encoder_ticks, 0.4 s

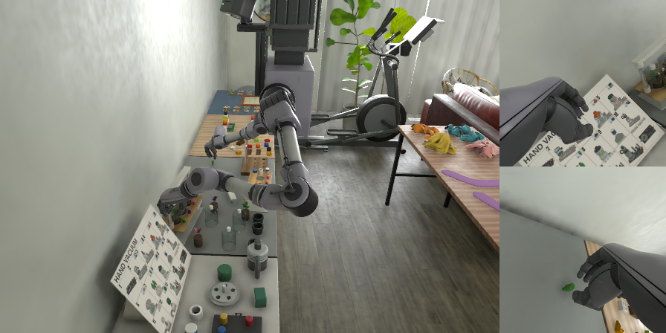R joints 5 30 53 -4 -36 42, 401 -641 64, -13 -16 -98, 76 -64 0, 24, tips 15 27 124, 22 66 126, 5 67 125, -11 40 66, -27 38 59. L joints -31 59 134 25 -44 32, 399 350 323, 16 -5 -99, -95 25 -17, 23, tips 15 -28 124, 22 -66 125, 5 -66 125, -11 -40 66, -27 -38 60. Torso joints 688. Base. Camera 79 1441 1092, 4 -89 -46, -100 -5 1
2104,2390,2645,2001,1639,2529,24,15,27,124,22,66,126,5,67,125,-11,40,66,-27,38,59,1698,2722,3568,2332,1552,2413,23,15,-28,124,22,-66,125,5,-66,125,-11,-40,66,-27,-38,60,688,0,0,2048

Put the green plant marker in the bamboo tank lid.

2148,2370,2542,1969,1707,2529,24,15,27,124,22,66,126,5,67,125,-12,41,65,-27,38,59,1698,2721,3568,2332,1551,2413,24,15,-28,124,22,-65,125,5,-66,125,-11,-40,66,-27,-38,60,688,0,0,2048
